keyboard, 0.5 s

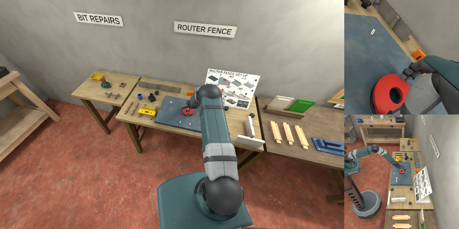R 134 866 741, 0 100 1, 0 -1 100, 76, tips 15 1 125, 21 91 125, 4 93 125. Base. Camera 925, 0 78 62, 100 0 0

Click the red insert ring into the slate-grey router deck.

> d1 f12 s2 e1 j1 x15
